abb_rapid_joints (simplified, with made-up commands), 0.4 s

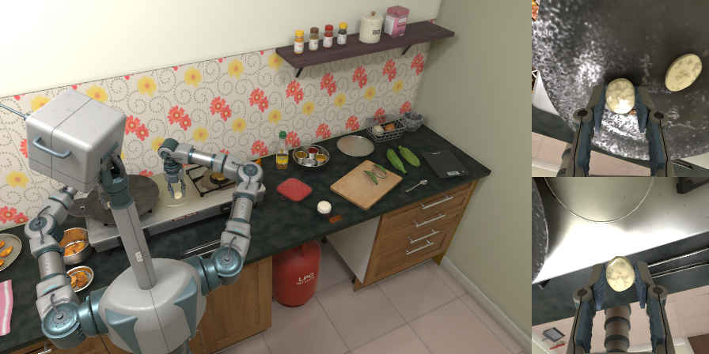R joints 112 40 -91 92 -76 99 -110, 521 -200 1065, 1 0 -100, -29 -96 0, 32. L joints 103 10 -85 54 93 -100 70, 623 61 1029, 0 0 -100, 43 -90 0, 33. Torso joints 311. Base. Camera -696 -27 2121, 70 -33 -64, -43 -90 0
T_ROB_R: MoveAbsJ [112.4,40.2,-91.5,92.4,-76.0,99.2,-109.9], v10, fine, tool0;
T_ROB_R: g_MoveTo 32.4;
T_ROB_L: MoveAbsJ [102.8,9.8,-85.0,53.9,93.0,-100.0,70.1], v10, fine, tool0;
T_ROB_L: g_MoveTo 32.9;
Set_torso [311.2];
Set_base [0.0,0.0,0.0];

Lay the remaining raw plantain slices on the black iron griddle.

T_ROB_R: g_MoveTo 28.6;
T_ROB_L: MoveAbsJ [102.6,9.5,-85.0,53.6,92.8,-99.7,70.2], v10, fine, tool0;
T_ROB_L: g_MoveTo 29.4;
Set_base [0.0,0.3,0.0];
